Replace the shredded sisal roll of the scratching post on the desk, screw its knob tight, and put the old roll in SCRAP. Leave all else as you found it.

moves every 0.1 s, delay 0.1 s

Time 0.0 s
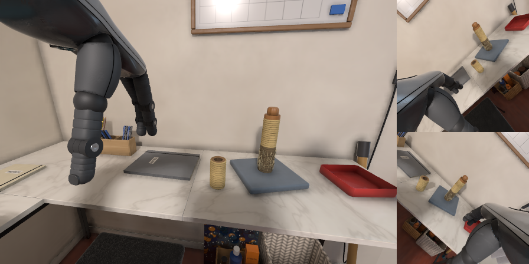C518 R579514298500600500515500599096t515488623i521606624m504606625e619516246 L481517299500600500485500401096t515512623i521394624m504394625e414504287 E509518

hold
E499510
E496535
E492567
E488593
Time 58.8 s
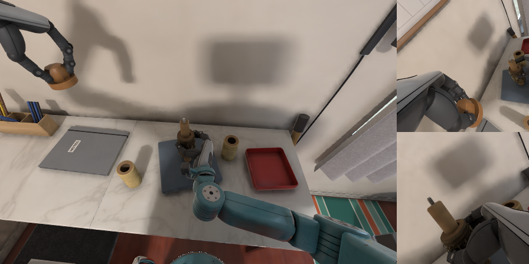C550 R491610337431526568570500571047t515515624i521576625m504577626e574607265 L429549333500600500451500413026t515474624i521434625m504431625e371527262 E505550

R501448500e496492516
R500447500e493490517
R500447499e490488519
R500448499e488486520
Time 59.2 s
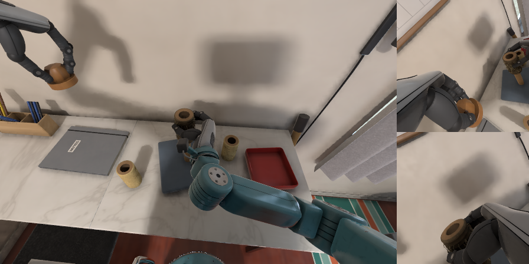C550 R491588337431526568570500571047t515515624i520576625m504577626e572603271 L429548333500600500451500413026t515474624i521434625m504431625e371527262 E505550

R501450500
R506454499500501500500
R514463498500502500500
R530486496500504500500
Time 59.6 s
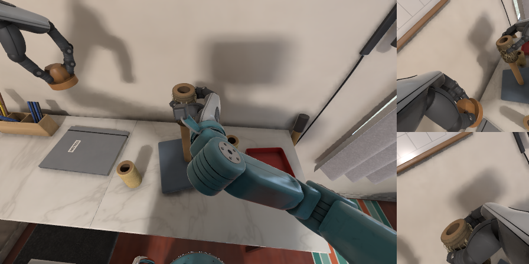C550 R493567337432526569571500570047t515515624i520576625m504577626e567597279 L429549333500600500451500413026t515474624i521434625m504431625e371527262 E505550

R545509495501506500500e537506486
R551522495501507500500e547509477
R551524495500507500500
R548527497500507500500
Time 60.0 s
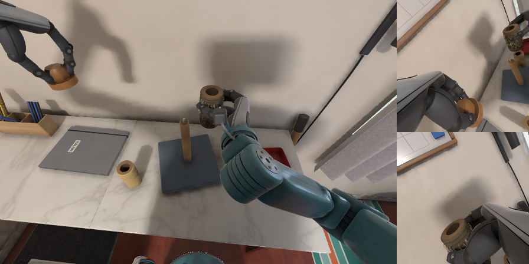C550 R512571335438526574577500564047t515515624i520576625m504577626e579598275 L429549333500600500451500413026t515474624i521434625m504431625e371527262 E505550

R546531499500507500500
R545534499500506500500
R545534496500506500500
R545534492500506500500e538489464
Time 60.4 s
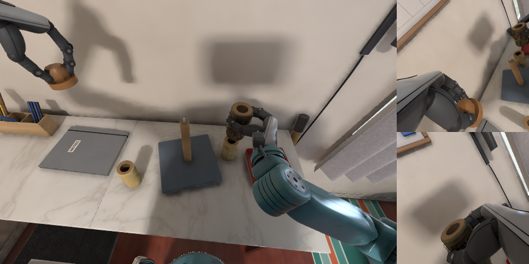C550 R532584335445526579582500557047t515515624i520576625m504577626e598600260 L429549333500600500451500413026t515474624i521434625m504431625e371527262 E505550

R544534490500506500500
R542536491500506500500
R540538494500506500500
R540540496499506500500
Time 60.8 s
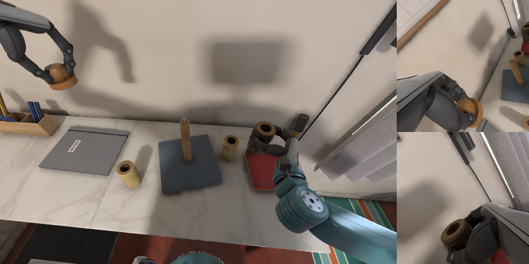C550 R551600331452526584587500550047t515515624i520576625m504577626e612595245 L429549333500600500451500413026t515474624i521434625m504431625e371527262 E505550

R539540496499505500500
R533539496500504500500t505541487i500476493m500482495
R525537497500504500500
R515534498e498503496
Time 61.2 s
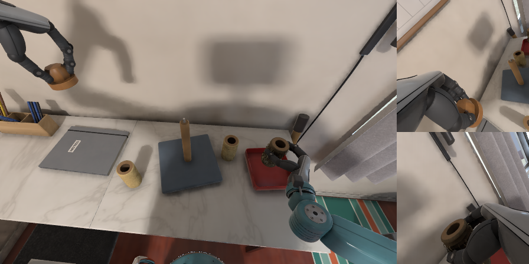C550 R566616330457526587590500544047t515515624i521576625m504577626e618590236 L429549333500600500451500413026t515474624i521434625m504431625e371527262 E505550

R506529499
R501517500
hold
hold
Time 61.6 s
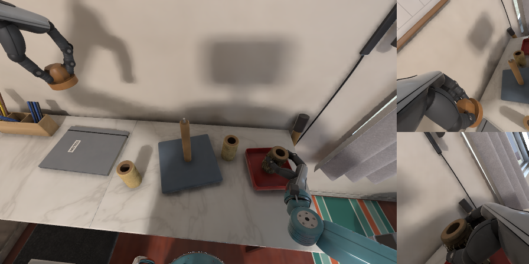C550 R569626329459526587590500543046t516515624i521576625m504577626e617592234 L429549333500600500451500413026t515474624i521434625m504431625e371527262 E505550

R500500500
R500501500
R499506501499500498500t502540487
R498510502499500496500t501531492i500481496m500486496
R498507502t500511499i500493499m500495499
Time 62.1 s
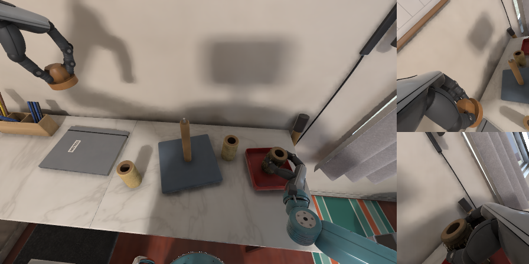C550 R568628330459527587590499543046t516515624i521576625m504577626e616593235 L429549333500600500451500413026t515474624i521434625m504431625e371527262 E505550

Rt500499500i500501500m500501500
R500501499
Rt500499500i500502500m500502500
Rt500499500i500502500m500502500
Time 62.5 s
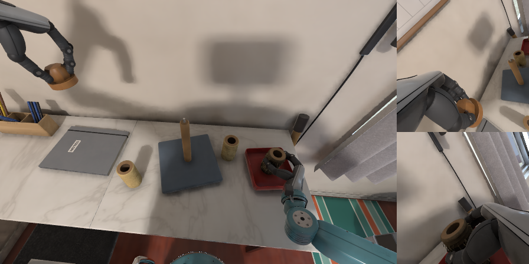C550 R568629330460528587590497543052t516512624i521579625m504580626e615594235 L429549333500600500451500413026t515474624i521434625m504431625e371527262 E505550

Rt500495500i500505500m500505500
Rt499490500i500511500m500510500
Rt499490500i500511500m500510500
Rt499494500
hold
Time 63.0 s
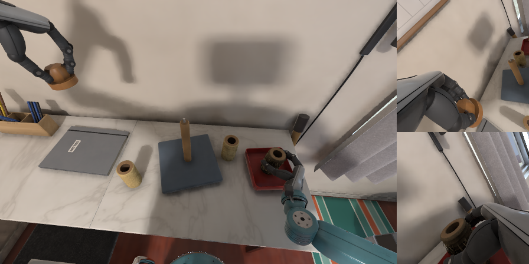C550 R568629330460528587590497543071t515503625i521589625m504589626e615594235 L429549333500600500451500413026t515474624i521434625m504431625e371527262 E505550

hold
R500497500t500498500i500503500m500503500
R502485496t500492500i500508500m500509500
R503471492t500491500i500509501m500510500
R499460488500499500500i500507500
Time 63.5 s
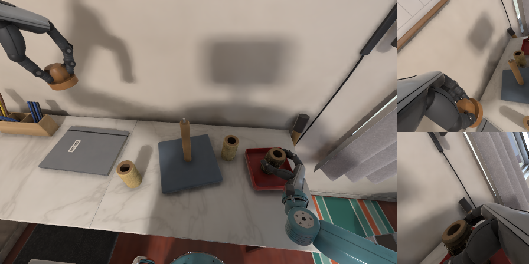C550 R568627329460528587590497543080t515499625i521594625m504594626e617593234 L429549333500600500451500413026t515474624i521434625m504431625e371527262 E505550

R490459487500497500500
R473473490500493500500
R457489493500490500500e490512508
R449499494500489501500e482520510
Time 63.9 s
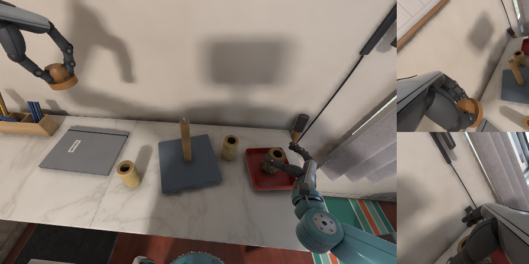C550 R563612324456529585588498547093t515493624i521601626m504601626e620588233 L429549333500600500451500413026t515474624i521434625m504431625e371527262 E505550

R448502494500489501500e478522509
R448504494501489501500e476521509
R448506495501489501500 Li500515495
R449508495500489500500
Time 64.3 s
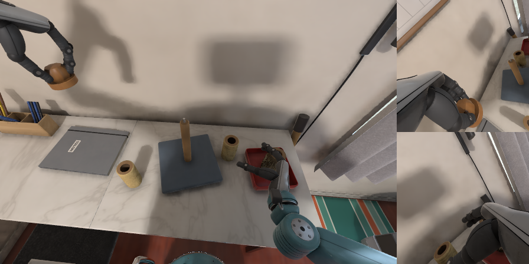C550 R541613321443528577580498560093t515493624i521601625m504601626e612597238 L429548333500600500451500413026t515474624i521434625m504431625e371527262 E505550

R449509495500489500500
R449509494500488501500
R449510494499489501500
R449510495499489500500
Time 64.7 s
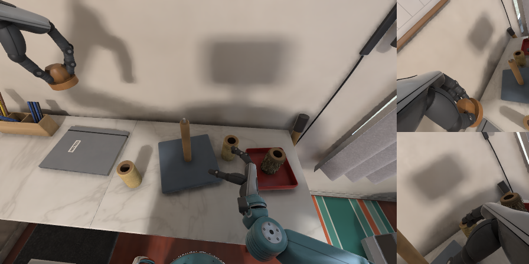C550 R518616319431527567569498572093t515493624i521601625m504601626e600605241 L429549333500600500451500413026t515474624i522434625m504431625e371527262 E505550

R449510495500489500500e472511514
R449510495500489501500e472509515
R449510495500489501500
R449510494500489500500
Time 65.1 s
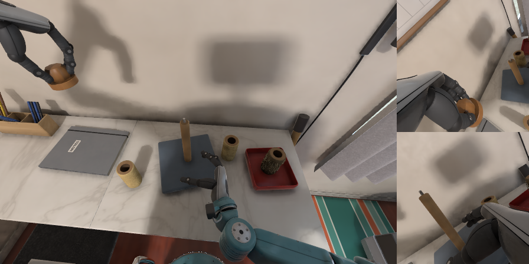C550 R496620316421527555557499582093t515493624i521601625m504601626e587610247 L429549333500600500451500413026t515474624i522434625m504431625e371527262 E505550

R449510494500489500500
R449510495499489501500
R451509495499489501500
R459508496500491500500e474499512
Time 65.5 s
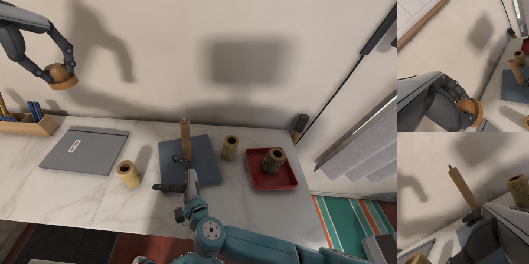C550 R473625313413526542543500590093t515493624i521601625m504601626e573613251 L429548333500600500451500413026t515474624i522434625m504431625e371527262 E505550

R470506497500493500500e480498511
R484503499
R495501499
hold
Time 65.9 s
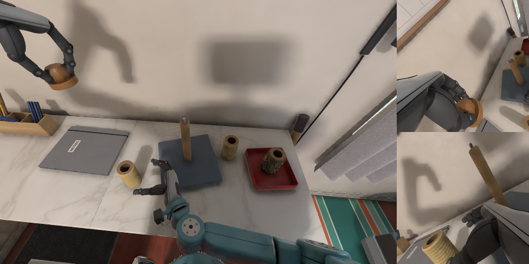C550 R460627312409525533534500594093t515493624i521601625m504601626e564613255 L429549333500600500451500413026t515474624i522435625m504431625e371527262 E505550

hold
R490502504
R478504508t500502500i500497500m501498500
R470505510t500504500i500495500m501496500e470495510
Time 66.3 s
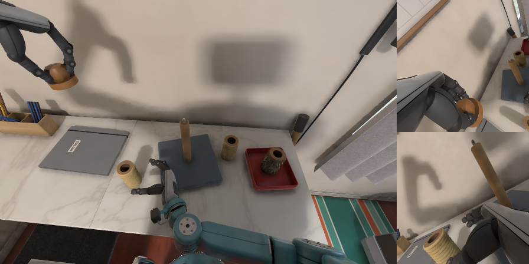C550 R457628313409526533534500594093t515493624i521601625m504601626e562613255 L429548333500600500451500413026t515474624i522435625m504431625e371527262 E505550

R470506510t500504500e470490517
R474505509t500504500i500496500m500496500e473490514
R480503507t500504500i500496500m500496500
R489502504i500497500m500496500 Lt503473490i498514495
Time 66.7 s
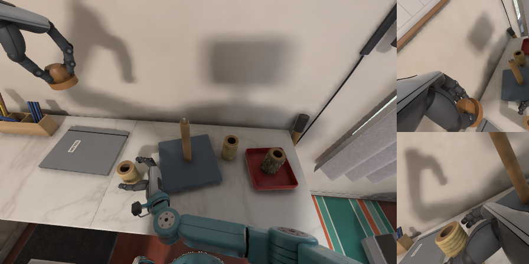C550 R445630317409525533534500594083t515498625i521595626m504596626e550609260 L429549333500600500451500413026t515474624i522435625m504431625e371527262 E505550

Rt500509501i500495501
R500500500t500501500i500499500
Rt500506500i500496500m500498499
Rt501517500i500489500m500494500
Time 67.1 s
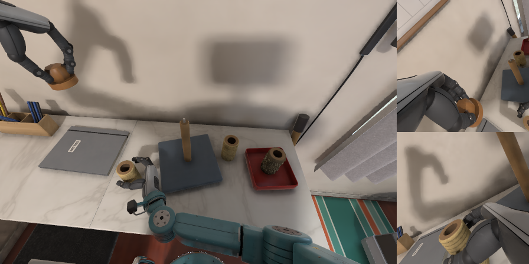C550 R443630317409526533534500594074t515503625i521591626m504593626e546609261 L429549333500600500451500413026t516474624i521434625m504431625e371527262 E505550

Rt500501500i500498500m500496500 Lt503472490i499516495m501514495
Rt500502499i500496499m500492500
Rt499493499i500494499m500489500
Rt500495499i500490500m500488500
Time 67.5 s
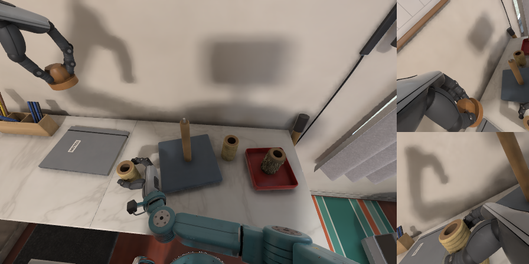C550 R443630317409526533534500594062t515509625i521585625m504586625e546609260 L429549333500600500451500413026t516474624i521434625m504431625e371527262 E505550

Rt500496500i500488500m500488500
Rt500509500i500496500m500499500
Rt501526498i500489498m500496499
Rt503540492i499482495m500493497
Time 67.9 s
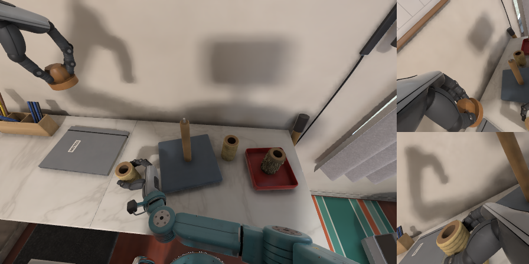C550 R443630317409526533534500594053t515508625i521575625m505576626e546609260 L429549333500600500451500413026t516474624i522434625m504431625e371527262 E505550

R500497500t503539490i499476493m500488495
R500483500t503540489i499471492m500482495
R501468501i500471491m500482495 Lt502473490i499515495
R508457504500502500500e511494516
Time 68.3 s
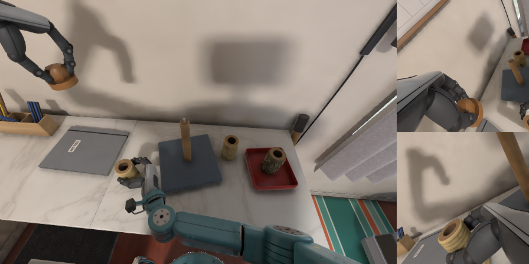C550 R443626317409526533534500594049t515512625i521575625m504577625e547609261 L429549333500600500451500413026t516474624i522434625m504431625e371527262 E505550

R517453507500504500500t503541488m500484495e515490523
R523453508500506500500
R527454510500507500500
R528454511500508500500
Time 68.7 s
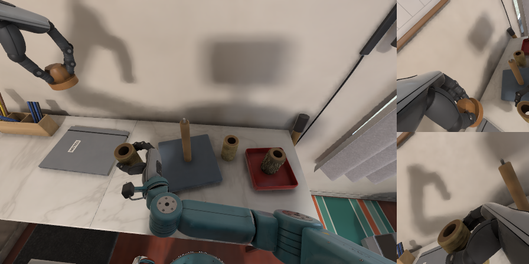C550 R451606320412526539540500592049t515511624i522574625m504576625e553606267 L429549333500600500451500413026t516474624i522434625m505431625e371527262 E505550

R529453512501508500500
R529453512501508500500
R529454513500508500500
R529455513500508500500
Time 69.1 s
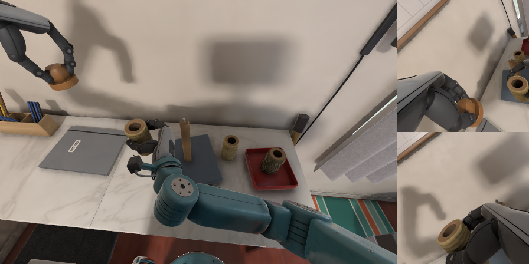C550 R464587326417526549550500586049t514511624i522574625m504576625e556604271 L429549333500600500451500413026t516474624i522434625m505431625e371527262 E505550

R529455514500508500500
R532457514500509501500
R535461513501509501500
R538472513501510500500e509491512
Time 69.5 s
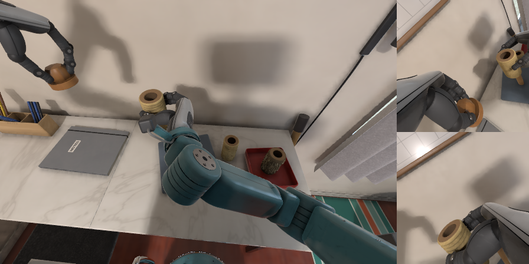C550 R477568332423526558560500580049t514511624i522574625m504576625e557600277 L429549333500600500451500413026t516474624i522434625m505431625e371527262 E505550

R539486514500511500500e514495507
R528504510500508500500t505542488m501485496
R514516505500504500500
R504513502
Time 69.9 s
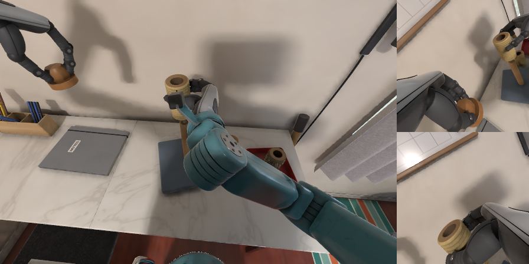C550 R491565337431526567569500572049t515511624i522574625m505576625e562598279 L429548333500600500451500413026t516474624i522434625m505431625e371527262 E505550

R501505501500501500500
hold
R499500499
R499501499
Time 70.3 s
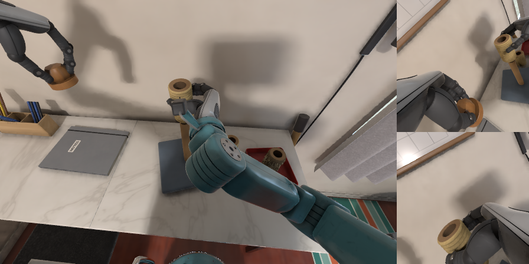C550 R492567337431526568570500571049t515511624i522574625m505576625e564599278 L429549333500600500451500413026t516474624i522434625m505431625e371527262 E505550

R500506500498500502500
R501511501495500504500
R502513500
R501513500498500502500
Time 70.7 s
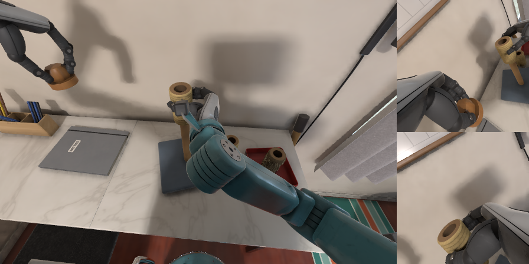C550 R492570337430526567570505571049t515511624i522574625m505576625e564600276 L429549333500600500451500413026t516474624i522434625m505431625e371527262 E505550

R501514500
R500516500
R500524500
R500533500e511507488
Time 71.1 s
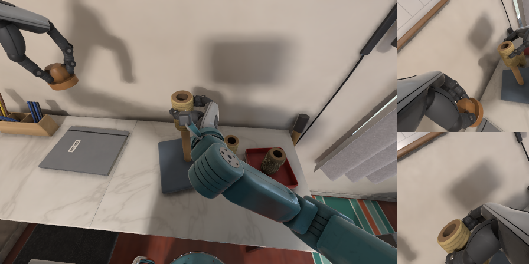C550 R492577337430526567570507571049t515511624i522574625m505576625e566603273 L429548333500600500451500413026t516474624i522434625m505431625e371527262 E505550

R500541500
R500545500
R500546499t506542488
R500546499
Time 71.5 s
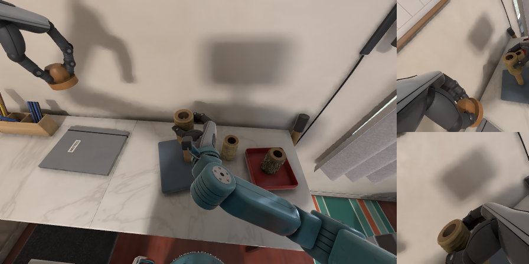C550 R492595337430526567570507571049t515511624i522574625m505576625e570607266 L429548333500600500451500413026t516474624i522434625m505431625e371527262 E505550

R500547500e506505487
R500546500
R500541499
R500536499
